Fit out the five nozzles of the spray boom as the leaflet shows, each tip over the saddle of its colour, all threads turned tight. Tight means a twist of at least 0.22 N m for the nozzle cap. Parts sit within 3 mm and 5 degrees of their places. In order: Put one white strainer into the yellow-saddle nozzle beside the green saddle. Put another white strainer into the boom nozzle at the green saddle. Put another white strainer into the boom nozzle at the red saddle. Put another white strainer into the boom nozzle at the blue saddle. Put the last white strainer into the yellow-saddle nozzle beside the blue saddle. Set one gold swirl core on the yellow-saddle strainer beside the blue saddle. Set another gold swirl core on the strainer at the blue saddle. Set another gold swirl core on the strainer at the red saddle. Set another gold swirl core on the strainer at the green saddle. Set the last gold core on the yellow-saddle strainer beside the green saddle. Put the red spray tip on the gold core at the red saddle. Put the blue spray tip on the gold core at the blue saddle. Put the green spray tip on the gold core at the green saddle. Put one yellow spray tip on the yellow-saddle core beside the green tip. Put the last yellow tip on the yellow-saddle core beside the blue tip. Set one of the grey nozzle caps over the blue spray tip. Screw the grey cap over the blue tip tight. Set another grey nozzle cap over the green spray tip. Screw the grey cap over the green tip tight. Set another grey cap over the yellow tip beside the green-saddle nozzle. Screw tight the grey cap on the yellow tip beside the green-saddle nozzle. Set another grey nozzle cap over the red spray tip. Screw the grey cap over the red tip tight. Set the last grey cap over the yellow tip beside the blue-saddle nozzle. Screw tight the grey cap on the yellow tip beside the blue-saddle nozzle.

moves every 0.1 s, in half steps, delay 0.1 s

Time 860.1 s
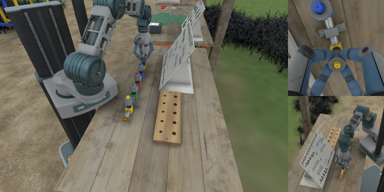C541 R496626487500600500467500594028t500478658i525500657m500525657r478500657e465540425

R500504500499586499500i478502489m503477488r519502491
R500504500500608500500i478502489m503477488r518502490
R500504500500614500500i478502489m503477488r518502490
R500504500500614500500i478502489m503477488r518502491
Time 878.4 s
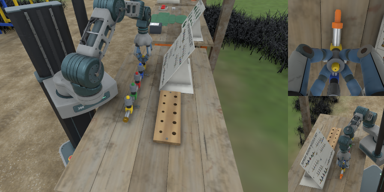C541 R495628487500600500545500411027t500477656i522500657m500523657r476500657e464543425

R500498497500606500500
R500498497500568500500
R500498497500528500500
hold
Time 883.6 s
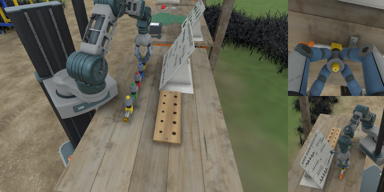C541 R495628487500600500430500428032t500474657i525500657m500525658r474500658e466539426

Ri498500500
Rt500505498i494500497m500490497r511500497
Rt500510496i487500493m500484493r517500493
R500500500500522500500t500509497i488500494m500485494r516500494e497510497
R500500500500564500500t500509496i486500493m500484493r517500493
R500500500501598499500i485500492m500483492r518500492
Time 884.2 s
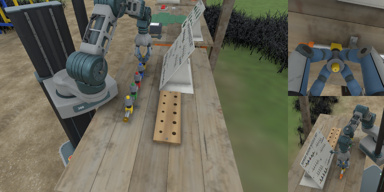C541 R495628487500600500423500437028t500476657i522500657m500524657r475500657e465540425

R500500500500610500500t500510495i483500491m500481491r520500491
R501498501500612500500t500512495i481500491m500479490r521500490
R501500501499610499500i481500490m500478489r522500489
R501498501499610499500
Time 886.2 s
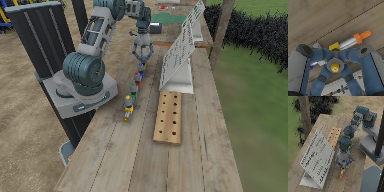C541 R495629487500600500599500490027t500476657i522500657m500523657r475500657e465542425

R502498496500612500500m501479489
R502500496500588500500m501479489
R502498496500546500500m501479489
Rm502479489
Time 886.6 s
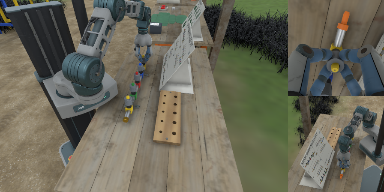C541 R495629487500600500572500430028t500476657i522500657m500523657r475500657e465543425

Rm502479489
Rt500513494m502479489
Rt500510495i486500493m501484492r517500492
Rt500503499i495500498m500494498r506500498
Rt500499500i501500500m500501500r499500500
Rt500497500i503500500m500503500r497500500
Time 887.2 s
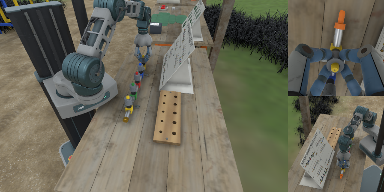C541 R495629487500600500570500429030t500475657i523500657m500524657r474500658e465543425

R500500497t500495500i505500500m500505500r495500500
Rt500485500i516500500m500516500r486500500
Rt500486500i515500500m500514500r488500500
Rt500492500i511500500m500510500
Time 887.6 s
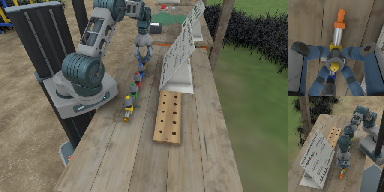C541 R496629487500600500570500428055t500462657i536500657m500536657r463500658e465543425

Ri504500500r497500500
hold
R500496500
R499484499
R499466499
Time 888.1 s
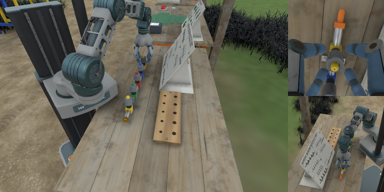C541 R496628487500600500570500428060t500460657i540500657m500539657r460500658e465542425

R500444500
R501426501
R500412500
R499404501
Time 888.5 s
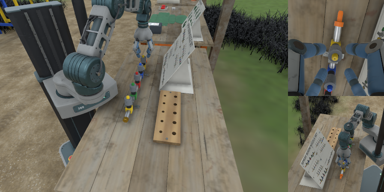C541 R496616487500600500570500428060t500460657i540500657m500539657r460500658e464538423

R500404500
R500412500
R500432500
R500454500
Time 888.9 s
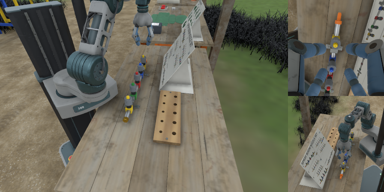C541 R495597487500600501570501429060t500460657i540500657m500540657r460500658e464533422

R500478500
hold
hold
hold
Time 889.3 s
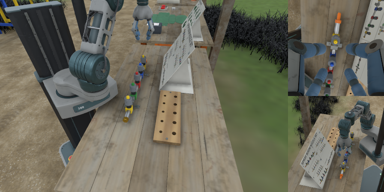C541 R496592487500600500570500428060t500460657i540500657m500540657r460500658e464533422

hold
hold
hold
hold
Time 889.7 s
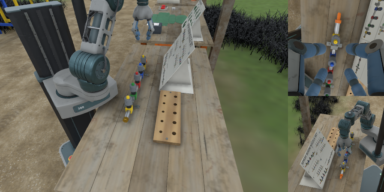C541 R496592487500600500570500428060t500460657i540500657m500540657r460500658e464533422

hold
hold
hold
hold
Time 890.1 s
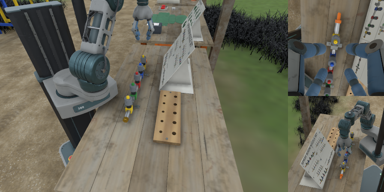C541 R496592487500600500570500428060t500460657i540500657m500540657r460500658e464533422

done
